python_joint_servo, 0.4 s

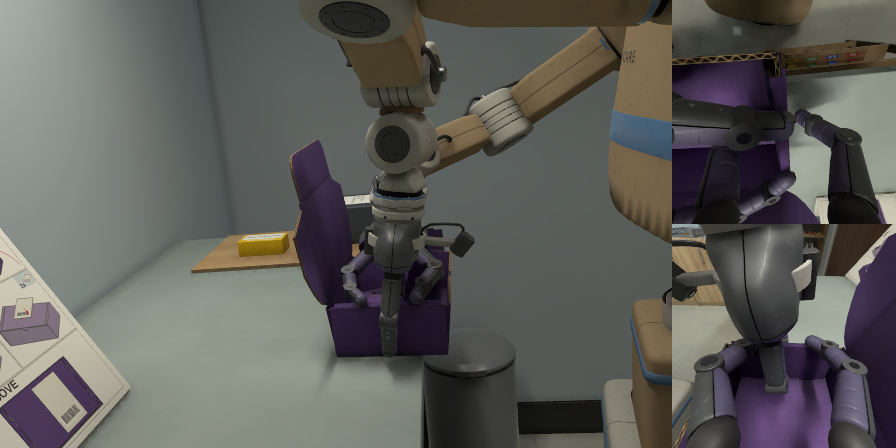R joints 59 12 -77 73 -35 22 132, 375 120 75, -14 94 -32, 99 15 0, 50, tips 0 -33 146, 0 33 146. L joints 103 8 -117 105 -66 -4 103, 375 127 25, 14 3 -99, -14 99 1, 26, tips 0 21 146, 0 -22 147. Torso joints 443. Base. Camera 175 809 344, 34 -91 -24, -94 -32 -11
right.servo_j([1.033, 0.207, -1.352, 1.273, -0.619, 0.386, 2.306])
right.gripper.move(0.050)
right.move_thumb(0.000, -0.033, 0.146)
right.move_index(0.000, 0.033, 0.146)
left.servo_j([1.792, 0.141, -2.039, 1.832, -1.144, -0.070, 1.801])
left.gripper.move(0.026)
left.move_thumb(0.000, 0.021, 0.146)
left.move_index(0.000, -0.022, 0.147)
torso.move(0.443)
base.move(0.000, 0.000, 0.000)

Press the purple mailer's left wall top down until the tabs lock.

right.servo_j([1.053, 0.215, -1.387, 1.293, -0.595, 0.372, 2.338])
right.gripper.move(0.052)
right.move_thumb(0.000, -0.033, 0.147)
right.move_index(0.000, 0.035, 0.147)
left.gripper.move(0.020)
left.move_thumb(0.000, 0.016, 0.146)
left.move_index(0.000, -0.021, 0.147)
torso.move(0.442)
